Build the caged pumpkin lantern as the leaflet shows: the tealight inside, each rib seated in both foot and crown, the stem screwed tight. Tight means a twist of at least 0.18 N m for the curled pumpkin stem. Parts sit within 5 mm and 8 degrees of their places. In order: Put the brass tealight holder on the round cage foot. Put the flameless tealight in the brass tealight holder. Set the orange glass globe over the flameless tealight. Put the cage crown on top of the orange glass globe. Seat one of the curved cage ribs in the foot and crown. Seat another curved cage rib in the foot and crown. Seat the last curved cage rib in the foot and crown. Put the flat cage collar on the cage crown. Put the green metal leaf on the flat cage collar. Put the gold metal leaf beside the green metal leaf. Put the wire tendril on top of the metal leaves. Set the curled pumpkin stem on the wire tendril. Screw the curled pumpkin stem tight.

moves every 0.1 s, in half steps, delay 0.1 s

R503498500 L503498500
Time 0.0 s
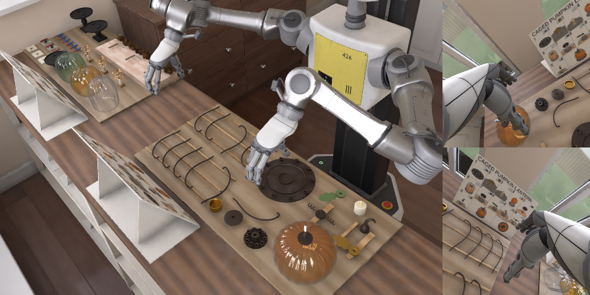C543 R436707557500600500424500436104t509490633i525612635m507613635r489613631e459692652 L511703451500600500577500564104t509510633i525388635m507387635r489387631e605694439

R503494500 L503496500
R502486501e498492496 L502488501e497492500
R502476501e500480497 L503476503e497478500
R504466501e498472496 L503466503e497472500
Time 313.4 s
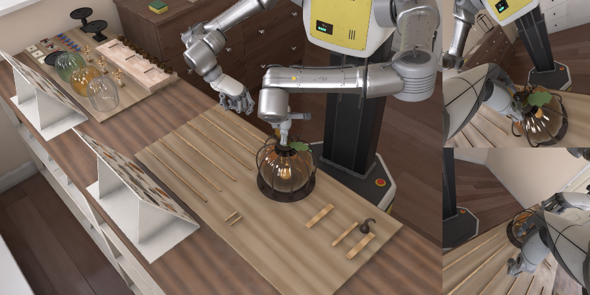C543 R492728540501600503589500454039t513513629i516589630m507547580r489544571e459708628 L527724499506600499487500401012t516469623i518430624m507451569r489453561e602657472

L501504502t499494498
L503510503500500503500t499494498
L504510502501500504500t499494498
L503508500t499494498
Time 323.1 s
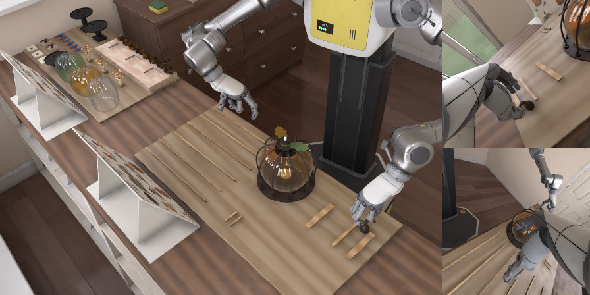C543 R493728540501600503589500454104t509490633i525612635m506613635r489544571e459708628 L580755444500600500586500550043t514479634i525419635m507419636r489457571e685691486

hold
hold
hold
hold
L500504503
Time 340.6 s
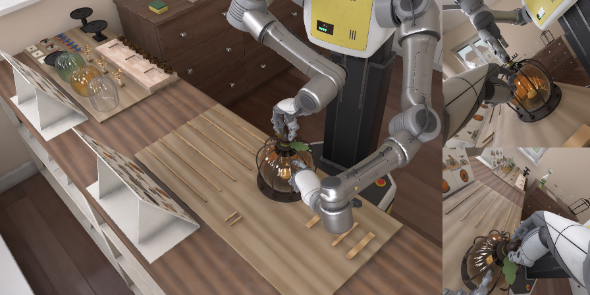C543 R528722499500600500449500586024t515530634i525570635m507569635r489544571e507643551 L536750471478581554531558425000t527415602i531377630m505456571r489459563e614704479

R501500504500510500500t500499500i500495500m500496500 Li500505502
R501500504500510500500i500495500m500501500 Li500507503
R500502503500510500500t501511498i499496499m500495498r500500499 Li500507503
R500504503500516500500t502524493i499491497m499490496r500500497 Li500508503
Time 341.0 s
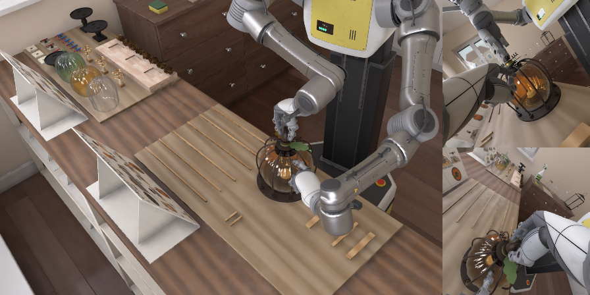C543 R528722499500600501455499589022t515529634i526567636m507567635r489544571e507643550 L536751471478581555531559425000t527415602i531376629m505456571r489459563e613705479

R500504503500530500500t504533487i498486494m499485493 Li500509503
R500506503499556498500t503531488r500500497e500516497 Li500510503
R500506503499582498500t503532488i497485494m500485494r500500497
R498506501500598500500t503531488r500500497e481518508
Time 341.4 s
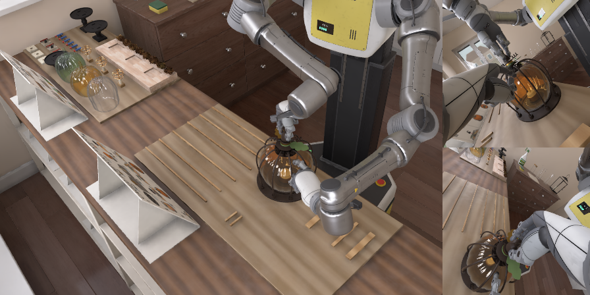C543 R529722499500600500486500599017t516533634i526566635m506566635r489544568e506645550 L536751471478581555531559425000t527415602i531377629m505456571r489459563e612705479

R497506503500604500500t503531488r500500497
R497506503500606500500t503531488m499485493r500501497e448504525 Li499512505
R496506501499608498500t503531488r500501497
R496506501499608498500t503531488r500501497e415508554 Li499513505
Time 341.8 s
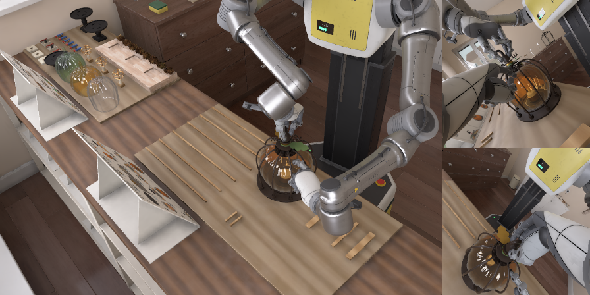C543 R529722499499600500559500581017t516533634i526566635m507566635r489544564e498645554 L536751471478581555531559425000t527415602i531377629m505456571r489459563e612705479

R496506501499602498500t503531488r500501497e410518563
R496504501500582497500t503531488 Li499513505
R496502501500558497500t503531488r500501499 Li499514505
R497500503499530498500t503531488r500501499
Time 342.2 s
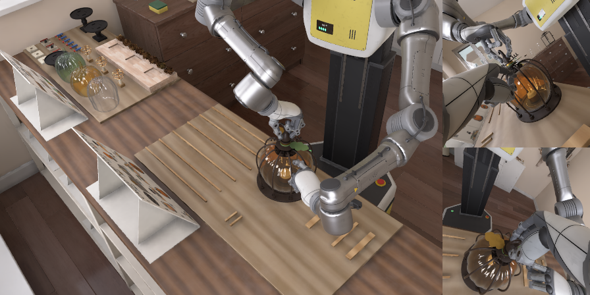C543 R528722499500600500597500526017t516533634i526566635m506566635r489545561e482645566 L536751471478581555531559426000t527415602i531378630m505456571r489459563e612705479

R497498503t503530488
Rt503530488
R498500501500500500500t503530488i497484494m499484492 Li499515505
Rt503530488
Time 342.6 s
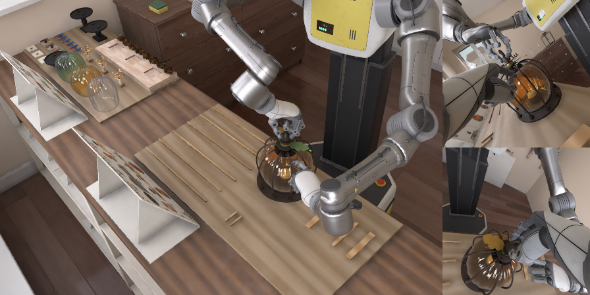C543 R528722499500600500598500518016t516534634i526567635m506566635r489546560e479644569 L536751471478581555531559426000t527415602i531379630m505456571r489459563e612705479

Rt503530488
Rt503530488 Li499515505
Rt503530488e490534503
R500500503t502530488e478568511 Li499516504
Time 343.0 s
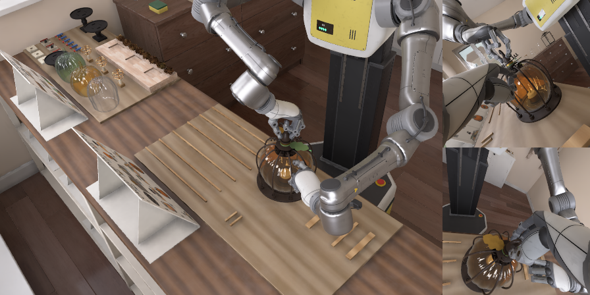C543 R528722499500600500598500518016t516534634i526567635m506566635r489546560e479644569 L536750471478581555531559426000t527415602i531379631m505456571r489459563e612705479

Rt502530488e478588511
Rt502530488e485594510
Rt502530488e494598508 Li498517505
Rt502530488e502598506
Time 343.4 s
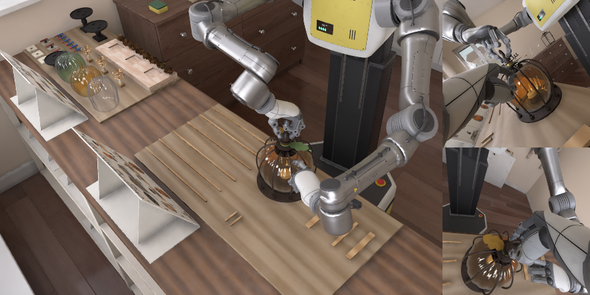C543 R528722499500600500598500518016t516534634i526566635m506566635r489546560e474660571 L535750471478581555531559426000t527415602i532380630m505456571r489459563e612705479

Rt502530488e514596498 Li498518505
Rt502530488e523596499
Rt502530488e533592493 Li498519505
Rt502530488e538580492
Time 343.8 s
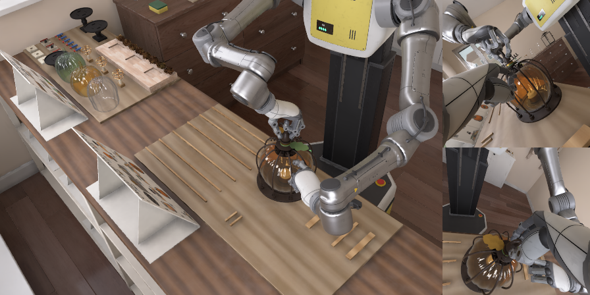C543 R528722499501600500598499518016t516534634i526566635m505566635r489546560e476681572 L535750471478581555531559426000t527415602i531380630m505456571r489459563e612705479

R500500503t502530488
Rt502529488 Li498519505
Rt501530488
Rt501530488 Li498520506
Rt501530488
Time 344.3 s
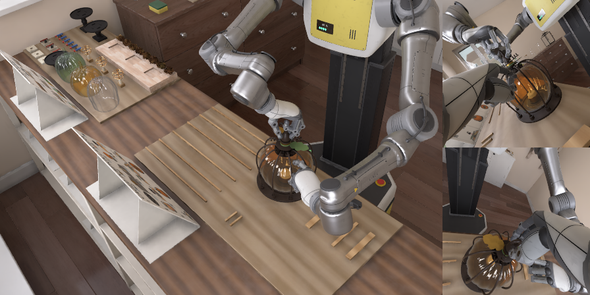C543 R528722499501600500598500518016t516534634i526566635m505566635r489546560e480691571 L535750471478580555531559426000t527415602i531380631m505456571r489459563e612704479

R497502503500502500500t501530488
R497504503500506500500t501530488
R497506503500524500500t501530488 Li498520505
R497508503501550502500t501530488
R497510503501574502500t501530488 Li498520505
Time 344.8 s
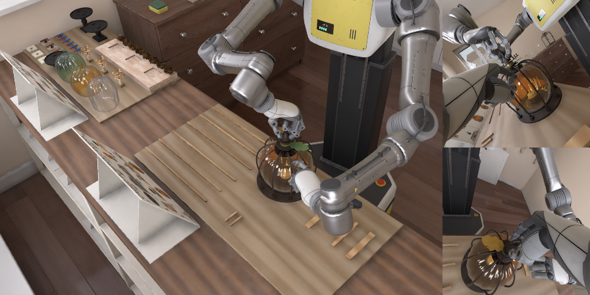C543 R528722499500600500600500505016t516533634i526566635m505566635r489546560e479692573 L536750471478580555531559426000t527415602i531381631m505456571r489459563e612704479

R497510503498592501500t501530488e471550561
R497510503498604501500t501530488e478556563
R497510503500608500500t501530488e489554552
R497510503500606500500t500529488e504552536
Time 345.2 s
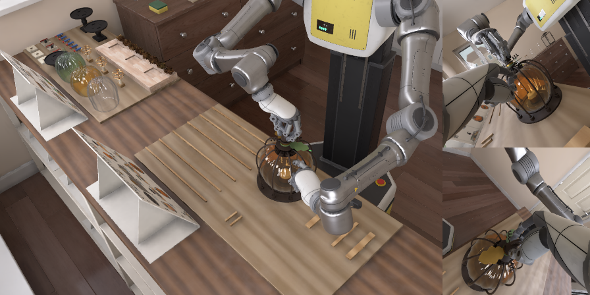C543 R528722499499600500579501439016t516534634i526567635m505565635r489546560e473700585 L536750471478580555531559426000t527415602i531382631m505456571r489459563e612704479

R497510503500606500500t500530488e520552517
R498510501500606500500t500529488e534548497
R498510501498606501500t500529488
R498508501500606503500t500530488
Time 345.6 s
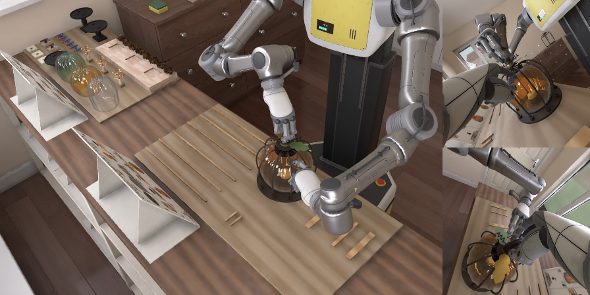C543 R528722499501600500512500401016t516533634i526567635m505565635r489546560e476710588 L536750471478580555531559426000t527415602i531382631m505456571r489459563e612704479

R498508501501604502500t500530488 Li499519504
R498506501501586502500t500530488e554510452
R498502501501558502500t500530488e524486464
R498502501501532502500t500530488e502476477
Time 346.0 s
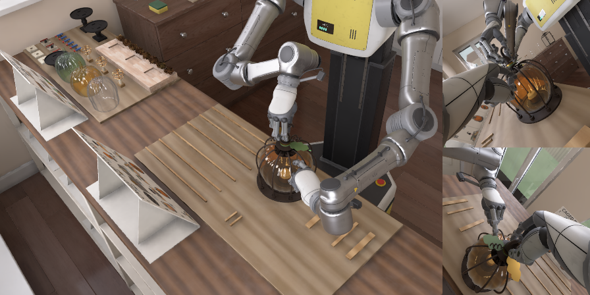C543 R528722499501600500447500415016t516533634i526566635m505565635r489546560e489715579 L535750471478580555531560426000t527415602i531382631m505456571r489459563e612704479

R498500501501514502500t500530488e492478491
Rt500530488
Rt499530488i497484494
Rt499530488 Li498519505
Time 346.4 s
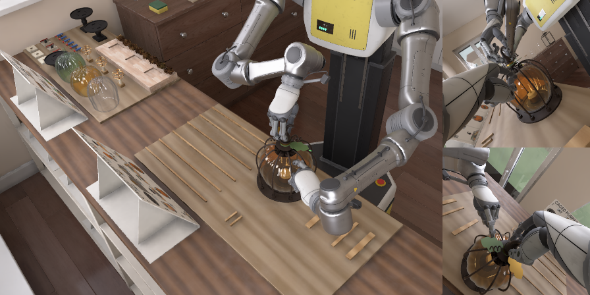C543 R528722499500600500439500421016t516533634i526566635m505565635r489546560e489711576 L535750471478580555531559426000t527415602i531382631m505456571r489459563e612704479

Rt499530488
Rt499528489
Rt499514496i498493498m501493497e493494501 Li498519505
Rt500499500i500501500m500501500e487486500
R498500501500502500500e487484498
R498500501500504500500i500501500e490484498
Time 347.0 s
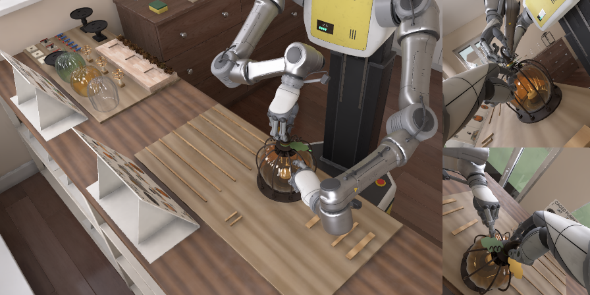C543 R528722499500600500439500421017t516532634i526567635m506565635r489546560e487710576 L535750471478580555531559426000t527415602i531381631m505456571r489459563e612704479

R498500501500506500500t500500499i500501500m500501500e490484498
R498498501500506500500i500502500m500502500e489480496
R498480501500502500500t499496500i500505500m500507500r500499501e481464493
R500456500500496500500t499493500i500509500m500510500r500498505e470436489 Li498519505
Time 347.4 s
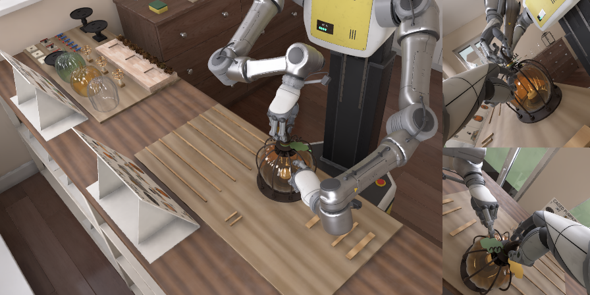C543 R528722499500600500436500423021t515530634i526569635m505566635r489546560e485706575 L535750471478580555531559426000t527415602i531381631m505456571r489459563e612704479

R500444500500480500500t499494500i500507500m501508500r500499507e452412499 L501508502493500498500
R501446502499460498500t499497500r500500507e435390516
R500462503500436497500r500499506e428414542
R498482504502410499500r500499504e437454559
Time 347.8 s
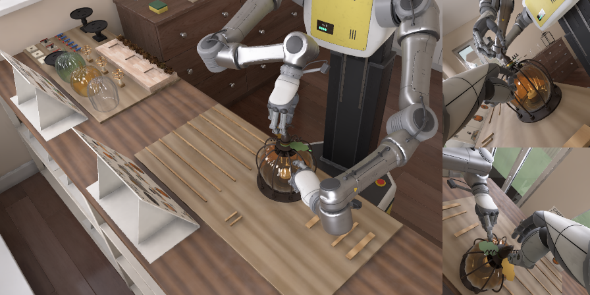C543 R528712498499600500448499415036t514524633i526577635m506576635r489545566e476688575 L535750471478581555531559425000t527415602i531381631m505456571r489459563e612704479

R498496501500396497500r500499503
R498498501499394496500
R498498501499394496500 Li497520505
R498498501499392496500
